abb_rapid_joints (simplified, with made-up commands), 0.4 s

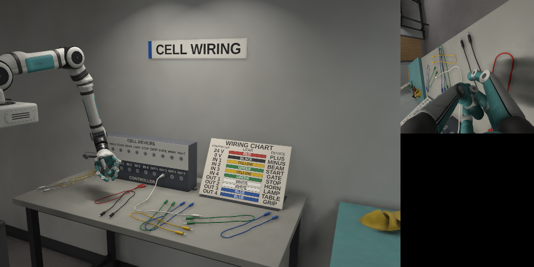R joints 7 72 93 128 -54 -160, 446 -203 117, -41 -59 -70, 80 13 -58, 21, tips 0 29 98, 13 -4 147, -7 -11 122, -9 12 147, -26 -8 109. Torso joints 953. Base. Camera -720 -1227 643, 89 42 -20, 43 -90 1
MoveAbsJ [6.5,71.8,93.4,128.3,-54.0,-160.1], v10, fine, tool0;
g_MoveTo 21.0;
Set_thumb [0.0,28.5,97.6];
Set_index [13.2,-4.4,146.8];
Set_middle [-6.9,-10.7,122.1];
Set_ring [-8.5,11.5,146.6];
Set_little [-25.6,-8.3,108.5];
Set_torso [953.3];
Set_base [0.0,0.0,0.0];

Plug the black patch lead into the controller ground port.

MoveAbsJ [19.1,77.0,81.4,147.1,-62.5,-160.1], v200, fine, tool0;
g_MoveTo 22.8;
Set_thumb [0.0,27.6,99.9];
Set_index [12.9,-4.3,146.4];
Set_middle [-9.3,-13.1,118.3];
Set_ring [-8.5,11.6,146.6];
Set_little [-25.7,-8.3,108.5];
